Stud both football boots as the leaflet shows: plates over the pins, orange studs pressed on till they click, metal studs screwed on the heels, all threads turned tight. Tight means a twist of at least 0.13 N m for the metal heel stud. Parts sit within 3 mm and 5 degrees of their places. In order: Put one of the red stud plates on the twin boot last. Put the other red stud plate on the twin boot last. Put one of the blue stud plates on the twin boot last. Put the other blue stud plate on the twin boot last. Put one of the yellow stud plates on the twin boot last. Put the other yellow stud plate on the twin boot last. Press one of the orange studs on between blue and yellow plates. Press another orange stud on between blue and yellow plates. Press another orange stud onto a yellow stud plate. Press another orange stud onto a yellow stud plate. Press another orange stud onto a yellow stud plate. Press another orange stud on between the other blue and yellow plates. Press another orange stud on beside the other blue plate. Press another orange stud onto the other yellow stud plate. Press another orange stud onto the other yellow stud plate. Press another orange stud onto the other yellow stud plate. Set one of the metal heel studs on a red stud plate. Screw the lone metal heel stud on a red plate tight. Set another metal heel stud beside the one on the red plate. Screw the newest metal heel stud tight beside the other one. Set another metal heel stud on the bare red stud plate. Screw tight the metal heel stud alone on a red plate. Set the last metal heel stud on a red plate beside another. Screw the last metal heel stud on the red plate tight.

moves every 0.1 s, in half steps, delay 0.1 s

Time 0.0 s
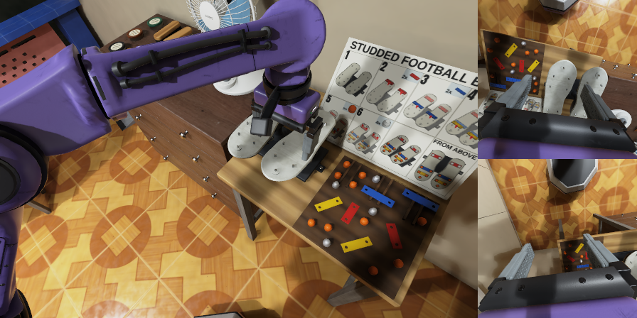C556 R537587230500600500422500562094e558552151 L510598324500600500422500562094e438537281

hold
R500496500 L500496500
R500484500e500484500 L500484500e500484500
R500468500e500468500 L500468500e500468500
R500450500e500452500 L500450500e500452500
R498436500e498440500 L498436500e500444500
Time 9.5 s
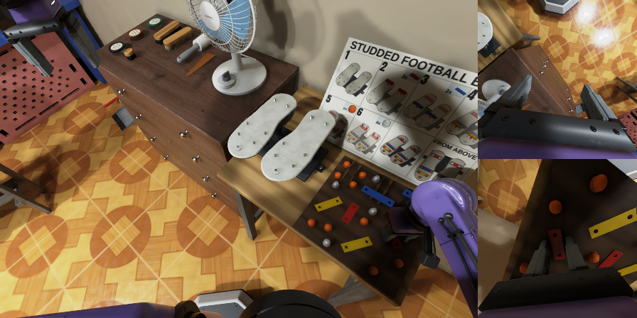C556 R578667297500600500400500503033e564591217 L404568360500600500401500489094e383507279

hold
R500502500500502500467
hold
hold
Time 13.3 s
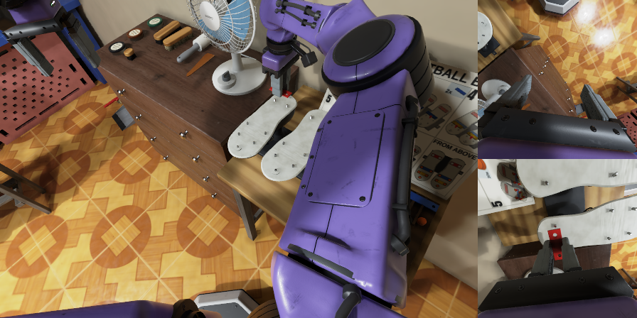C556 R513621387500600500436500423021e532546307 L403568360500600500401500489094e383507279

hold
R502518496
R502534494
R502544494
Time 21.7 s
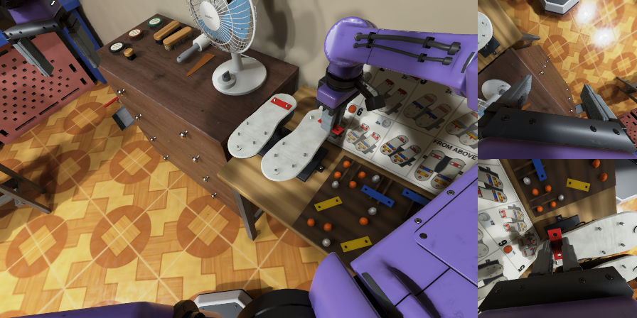C556 R541622357500600499427500431021e560538282 L403568360500600500401500489094e383507279

R477490562502480500500
R485496539
R493500515502496500500
hold
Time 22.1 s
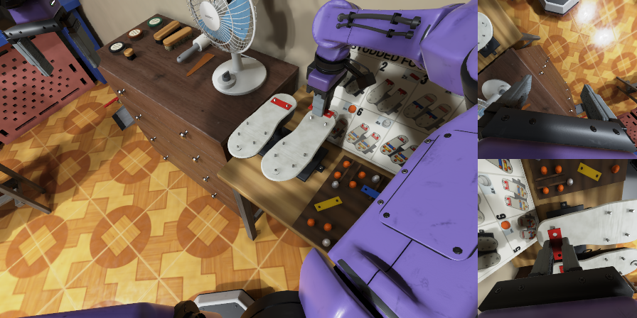C556 R537621366500600499436500424021e554537289 L403568360500600500401500489094e383507279

hold
hold
hold
R502516500
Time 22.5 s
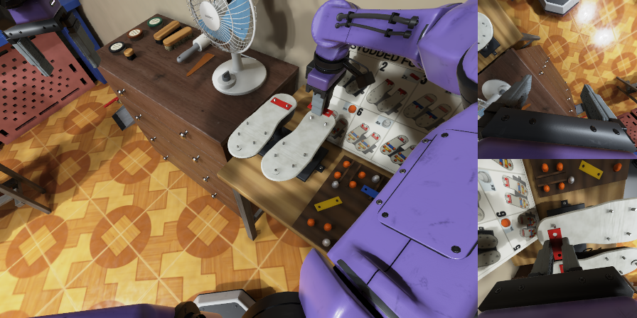C556 R537621366500600500436500423021e554537289 L404568360500600500401500489094e383507279

R502532498
R504544498
R502546498e502522506
R500538498
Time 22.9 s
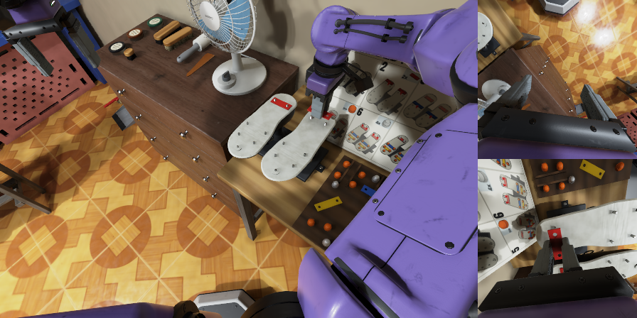C556 R538625366500600500436500423021e554540290 L404568360500600500401500489094e383507279

R500530500
R500522500
R500518500
R500514500
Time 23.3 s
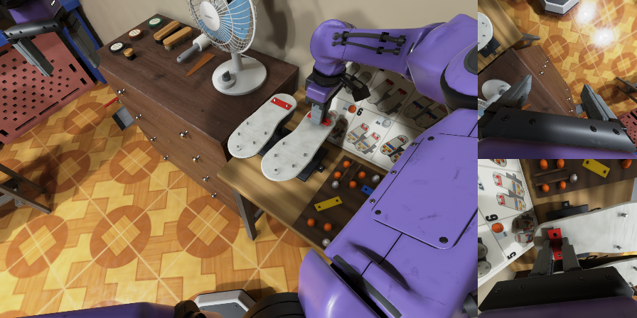C556 R538630366500600500436500423021e554541291 L404568360500600500401500489094e383507279

R500512500
hold
hold
hold
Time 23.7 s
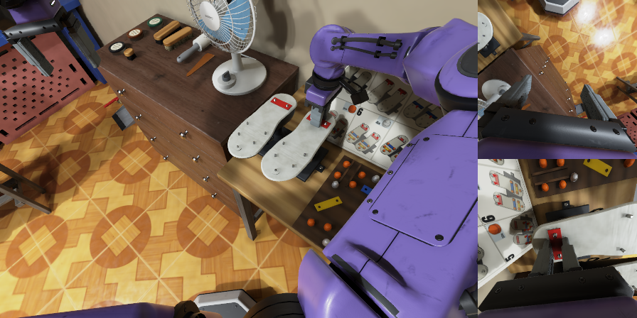C556 R538632366500600500436500424021e553542291 L404568360500600500401500489094e383507279

R500500500500498500510
R500500500500500500507
hold
hold
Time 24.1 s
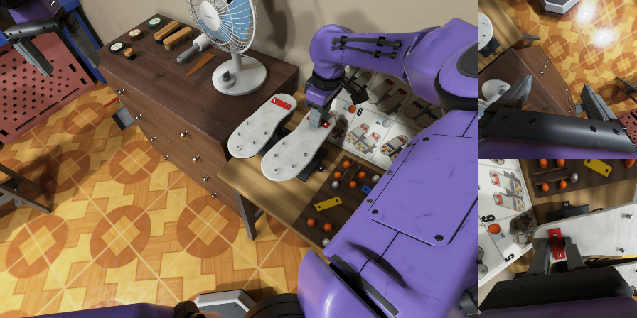C556 R538632366500600500436500423028e553542291 L404568360500600500401500489094e383507279

R500490498
R500474498
R502448496
R507424490
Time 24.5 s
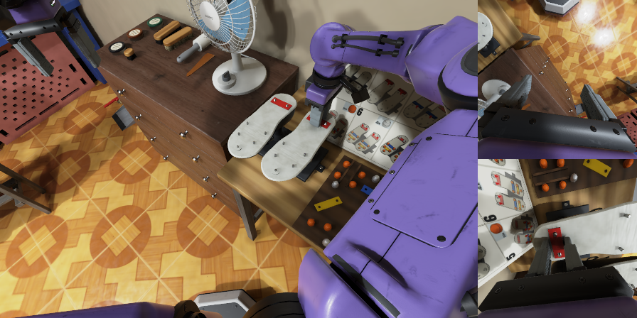C556 R538629366500600500436500423028e554541290 L404568360500600500401500489094e383507279

R524424470500500500505
R553446440e558494426
R577484414e575520406
R588518400e583548392
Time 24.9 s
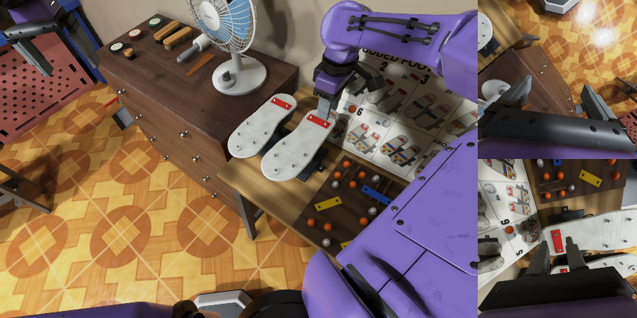C556 R542619361500600500436500423033e558538285 L403568360500600500401500489094e383507279

R590546397
R588564398
R582576404
R577586408
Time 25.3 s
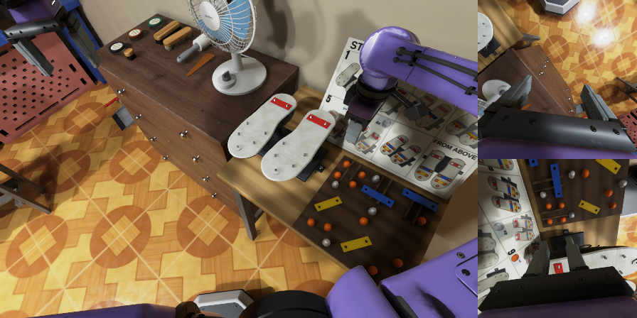C556 R558627343500600501436500424033e573551263 L404568360500600500401500489094e383507279

R573594411
R571604415
R562598427
R548584444
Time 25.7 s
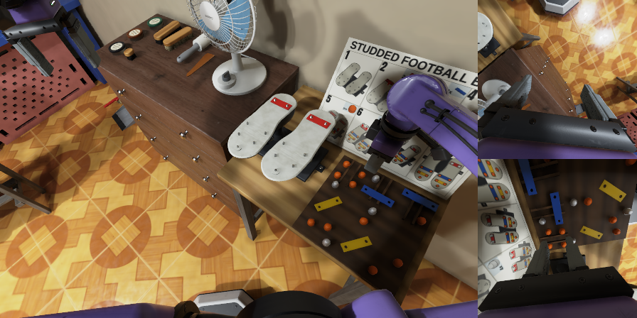C556 R570642330499600500436500423033e575569248 L404568360500600500401500489094e383507279

R535576459
R526580470500498498500
R520574477
R511552487
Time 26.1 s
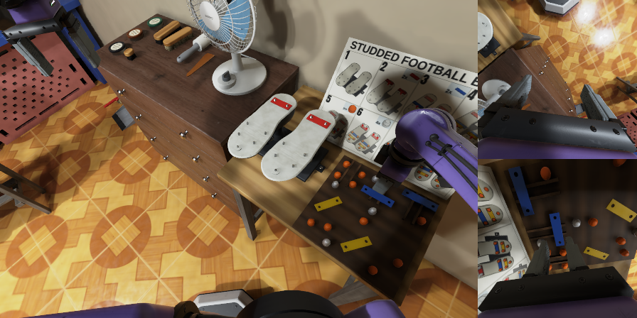C556 R574655324500600500436500423033e575574244 L403568360500600500401500489094e383507279

hold
hold
hold
hold
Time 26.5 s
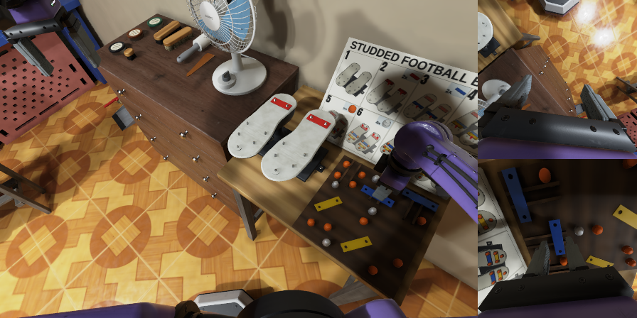C556 R575658323500600500436500423033e575574245 L404568360500600500401500489094e383507279

R498512500500502500500e500500504
R498524502e499500512
R498532502
R500534500
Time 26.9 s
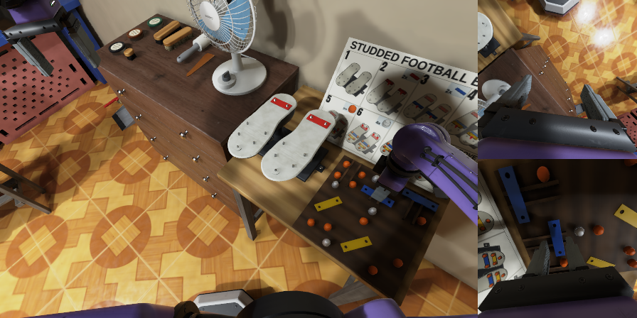C556 R575661324500600500436500423033e575574246 L404568360500600500401500489094e383507279

R500530500
R500524500
R500516500
hold
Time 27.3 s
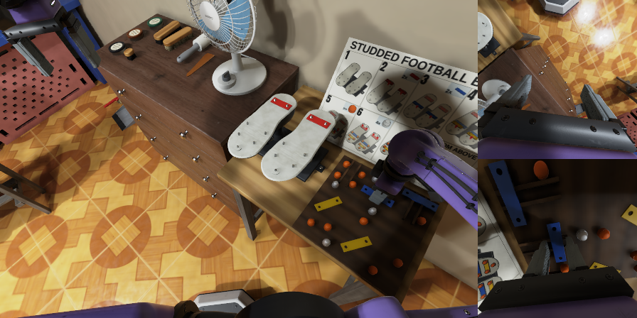C556 R575665324500600500436500423033e574574248 L404568360500600500401500489094e383507279

hold
hold
hold
R500500500500500500467
hold
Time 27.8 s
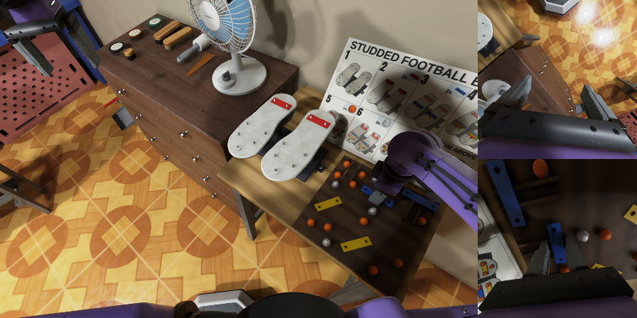C556 R575665324500600500436500423028e574574248 L404568360500600500401500489094e383507279

hold
hold
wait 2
R498482500
R496460502
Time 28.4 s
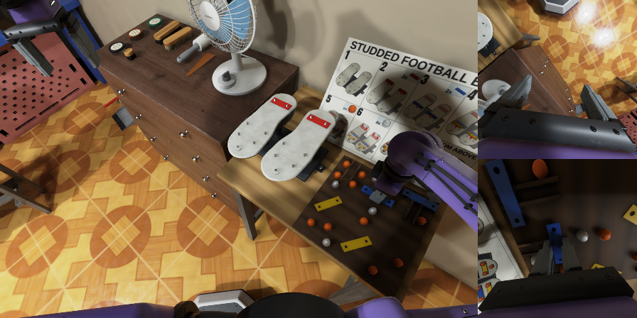C556 R575665324500600500436500423021e574574248 L404568360500600500401500489094e383507279

R488432503
R479410508e502500476
R463390515e501500484
R446380526e502490502
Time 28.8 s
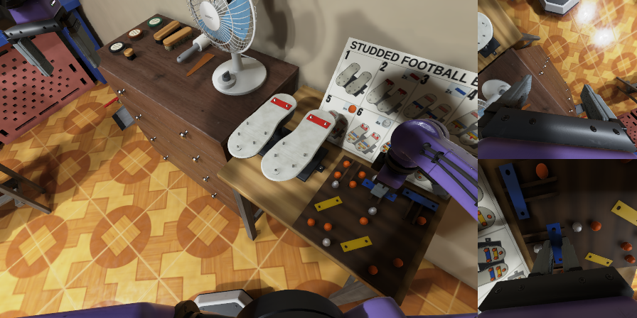C556 R573655325500600501436501423021e575572245 L404568360500600500401500489094e383507279

R425380536
R408390545
R394404552
R383418557
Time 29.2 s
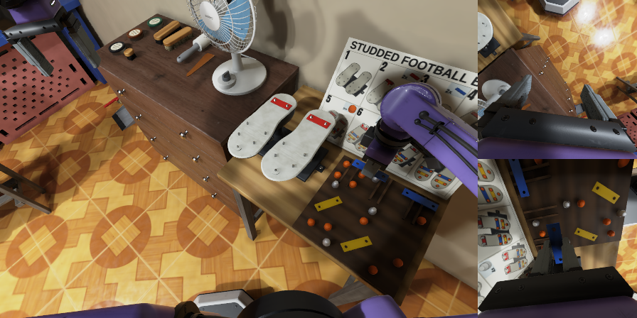C556 R560635331500600501436501423021e575566250 L404568360500600500401500489094e383507279

R377432561
R371442562
R367454566
R365462566e433406611
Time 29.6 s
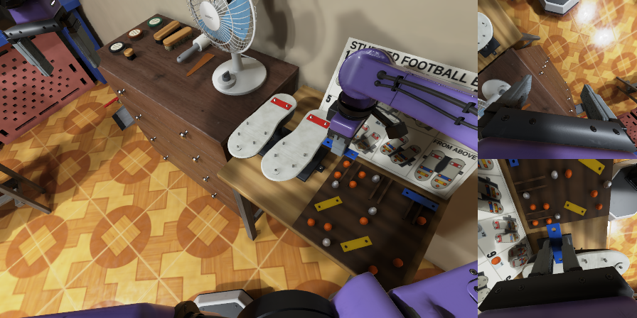C556 R543626340501600500436500423021e573552262 L404568360500600500401500489094e383507279

R362470568e421424610
R360476568e414442606
R358484569e406456603
R362488568e402468595
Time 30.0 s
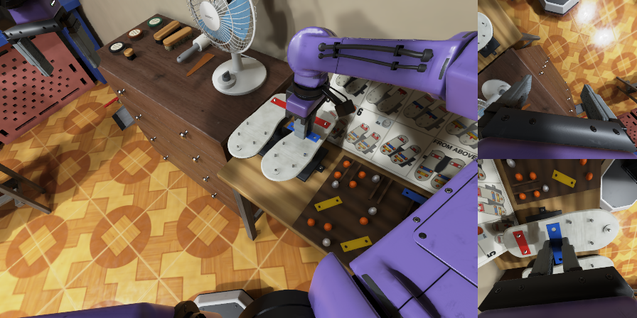C556 R519621352501600500436500423021e558536284 L404568360500600500401500489094e383507279

R383494557e414482578
R404498545
R415500542
R417500542
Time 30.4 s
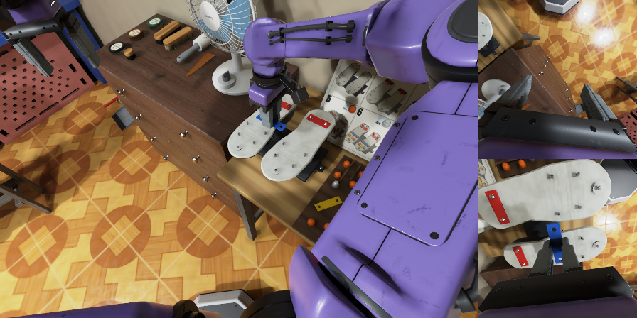C556 R502621360501600500436500423021e545534295 L403568360500600500401500489094e383507279

R433502531
R458502519
hold
hold
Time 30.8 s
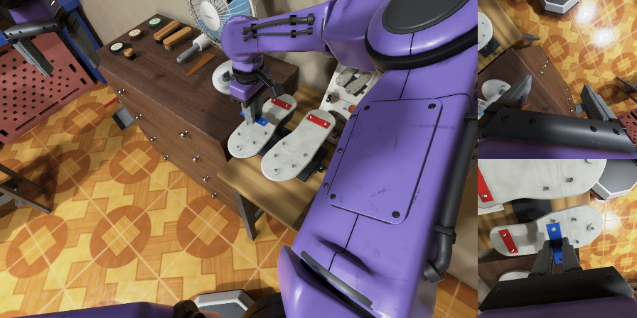C556 R493621364500600500436500423021e538534300 L403568360500600500401500489094e383507279

hold
hold
hold
R504516496
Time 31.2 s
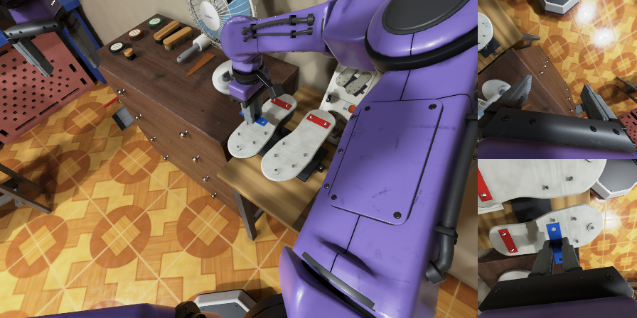C556 R494621364500600500436500423021e538534300 L404568360500600500401500489094e383507279

R508532495
R511544493
R506544496e504522506
R502538498
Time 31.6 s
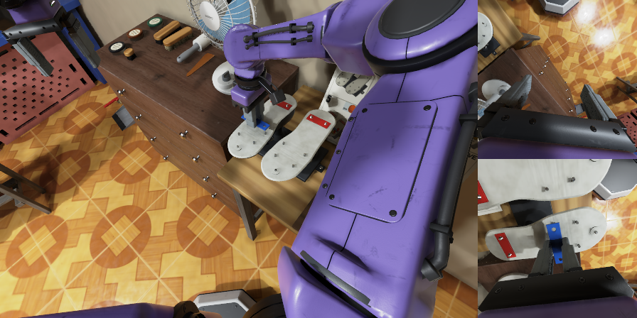C556 R495626364500600500436500423021e538535300 L403568360500600500401500489094e383507279

R500530500
R500522500
R500518500
R500514500
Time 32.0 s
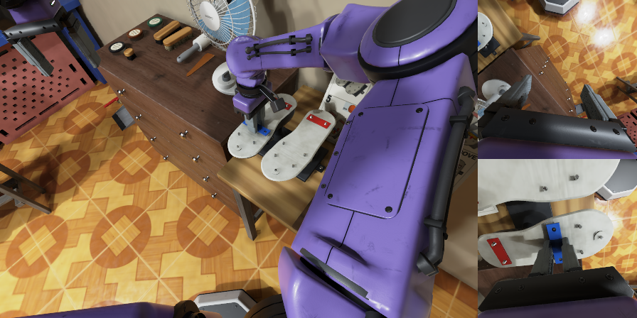C556 R495630363500600500436500423021e538538301 L403568360500600500401500489094e383507279

R500510500
hold
hold
hold
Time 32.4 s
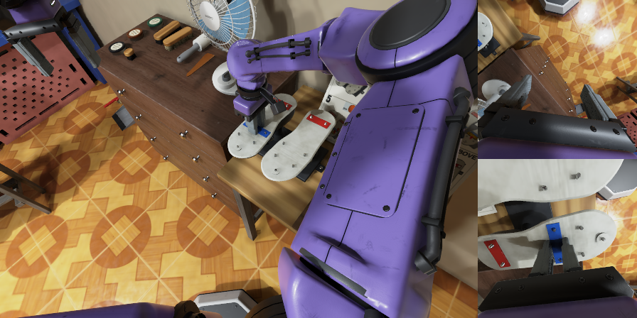C556 R495632363500600500436500423021e538539302 L404568360500600500401500489094e383507279

R500502498500500500510
R500502498500500500507
hold
hold
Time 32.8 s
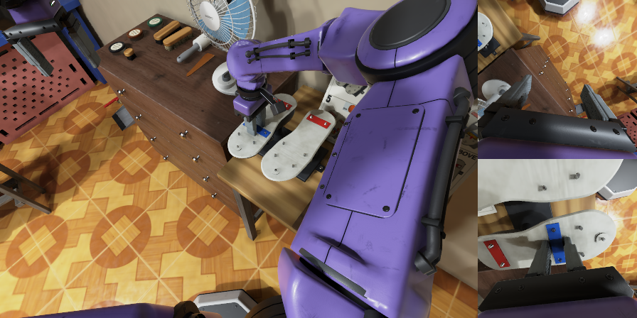C556 R495632363500600500436500423028e538539302 L403568360500600500401500489094e383507279

R500498500
R500484500
R502464500
R504434498
R515416493500500500505e524468474
R544414479
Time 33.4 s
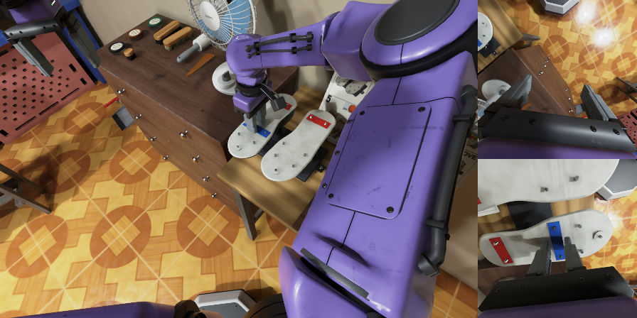C556 R495626363500600500436500423028e539535300 L404568360500600500401500489094e383507279

R577426468
R608450456
R624474449
R633498444e593526417
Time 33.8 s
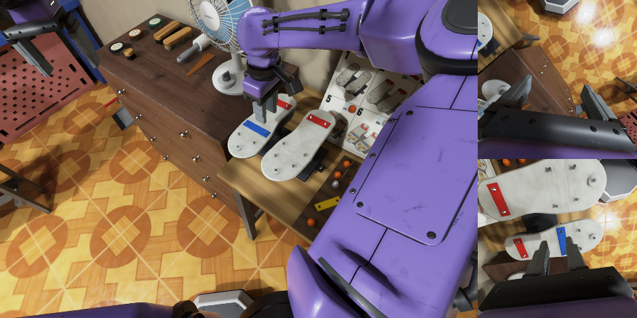C556 R504615360500600501436501423033e547532293 L403568360500600500401500489094e383507279

R633512444e591542413
R633524444
R631530444
R631536444
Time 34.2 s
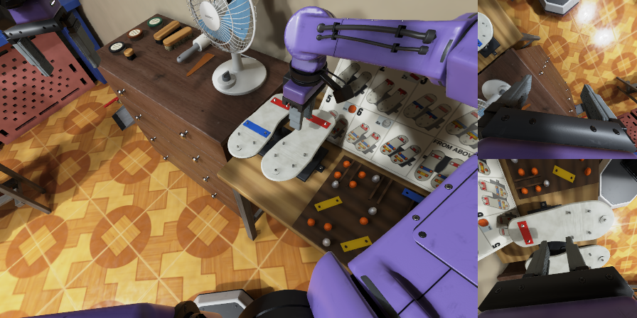C556 R528616350500600501436500423033e565539275 L404568360500600500401500489094e383507279

R631540444
R629546444
R627550446
R625554445
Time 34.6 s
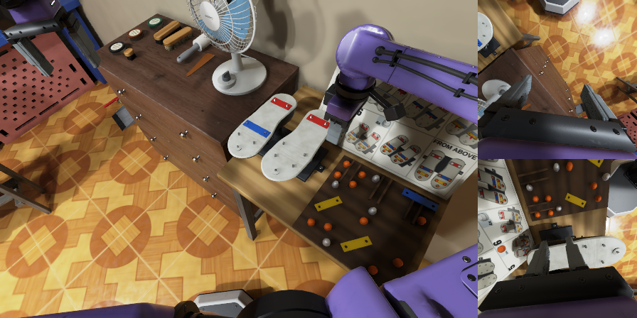C556 R548622342499600501436500423033e573552261 L404568360500600500401500489094e383507279

R624556447
R624560447
R624564447e501576438
R622568447e496562448
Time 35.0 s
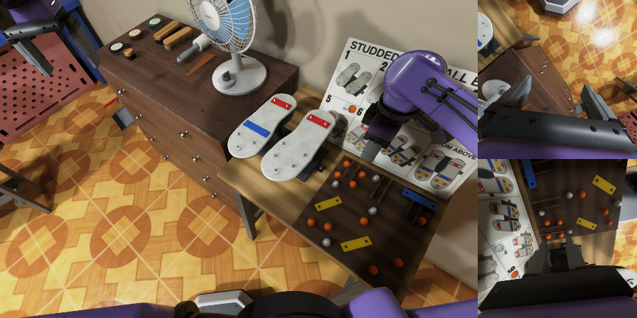C556 R568630334499600501436500423033e575568249 L404568360500600500401500489094e383507279

R622572447e495548460
R618576449e493544465
R612578452e494534477
R591570461e495526490
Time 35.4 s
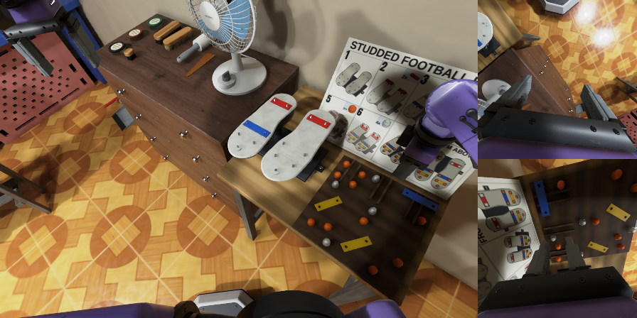C556 R584640327499600500436500423033e575574244 L404568360500600500401500489094e383507279

R571560469
R554566476
R546572479
R533558486
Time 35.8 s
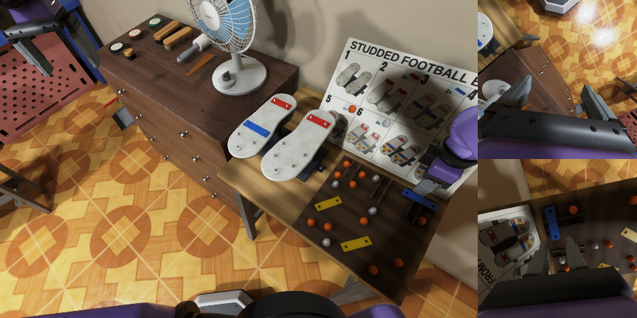C556 R597651321499600500436499423033e574577243 L404568360500600500401500489094e383507279

hold
hold
hold
hold
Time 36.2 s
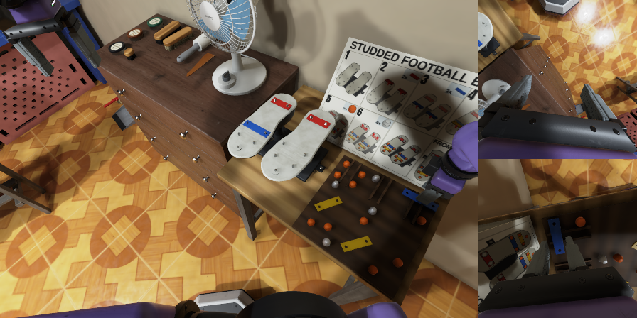C556 R601658320500600500436500423033e574578244 L404568360500600500401500489094e383507279

R500512500e496510500
R500522500
R500532500
R500534500
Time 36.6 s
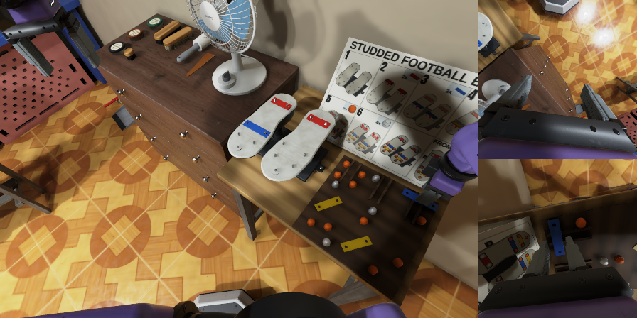C556 R601660320500600500436500423033e573579245 L404568360500600500401500489094e383507279

R500530500
R500524500
R500516500
R500510500
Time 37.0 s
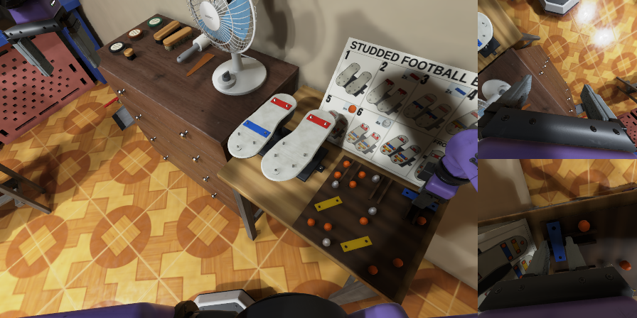C556 R601665320500600500436500423033e573581246 L404568360500600500401500489094e383507279

hold
hold
hold
R500500500500500500467
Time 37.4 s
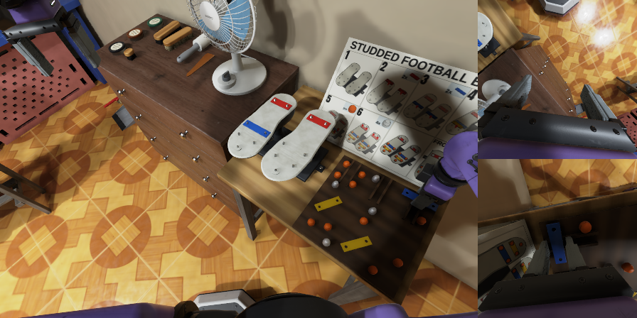C556 R601666320500600500436500423033e573581246 L404568360500600500401500489094e383507279

hold
hold
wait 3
R500484500
R498464500
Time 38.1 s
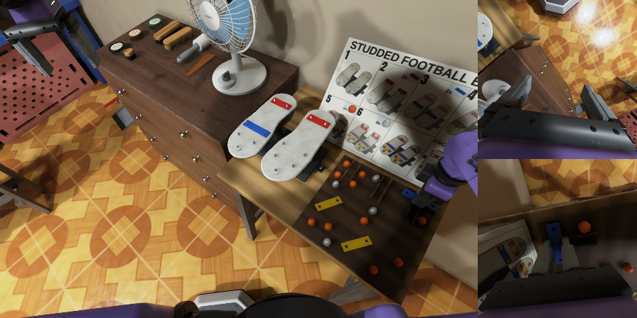C556 R601666320500600500436500423021e573581246 L404568360500600500401500489094e383507279

R488438503e509474483
R473420506e508478479
R447410514e506484478
R424408520e505484482
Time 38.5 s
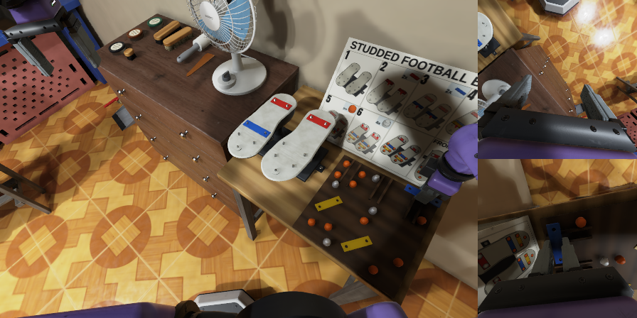C556 R600658320500600500436500423021e574578244 L404568360500600500401500489094e383507279

R402416527e505484492
R389424532e506478504
R381432535e505474516
R375438535
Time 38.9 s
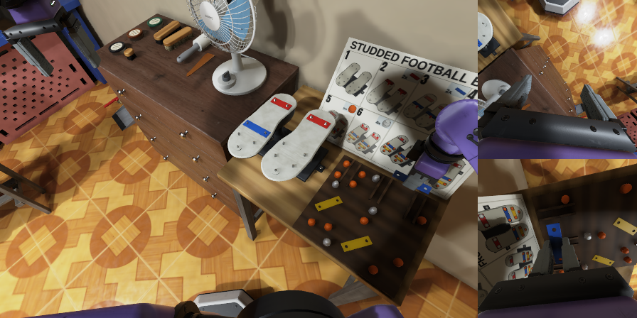C556 R586644324501600501436501423021e574575242 L404568360500600500401500489094e383507279

R373444536
R371448536
R369452536
R369454536
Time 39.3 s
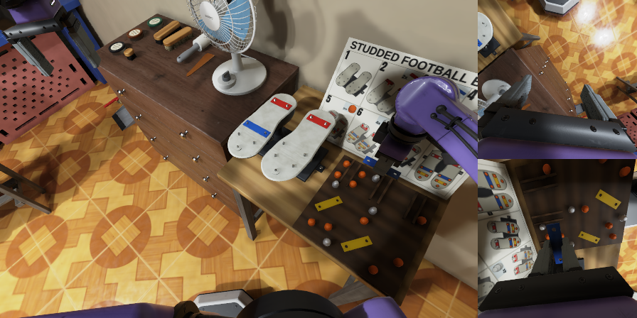C556 R567635330501600500436501423021e575569247 L404568360500600500401500489094e383506279

R369458536
R369460536
R367462536
R369464536
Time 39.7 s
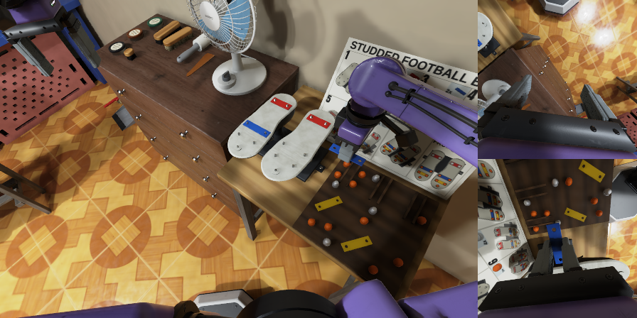C556 R544628337501600500436500423021e573552262 L404568360500600500401500489094e383506279

R389470532
R412478525
R420480524e462460553
R420482524e460466553
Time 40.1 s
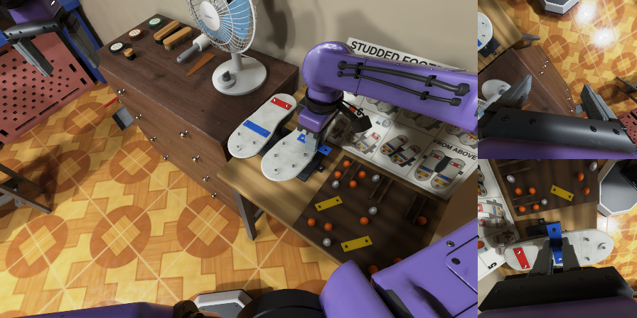C556 R527623341501600500436500423021e566541274 L403568360500600500401500489094e383507279

R436486517
R461492511
hold
hold
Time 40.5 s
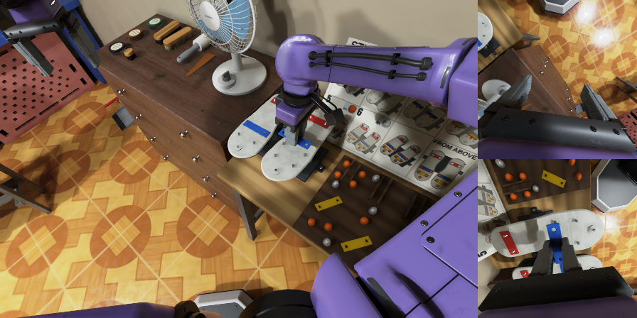C556 R518621344501600500436500423021e562538279 L403568360500600500401500489094e383507279

hold
hold
hold
R504516496
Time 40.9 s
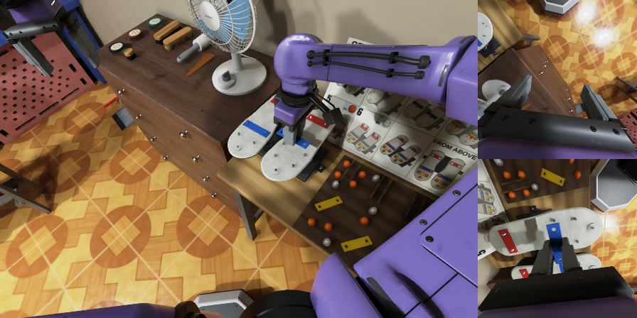C556 R518621344500600500436500423021e562538279 L404568360500600500401500489094e383507279

R509530493
R509544493
R506544496
R502538498
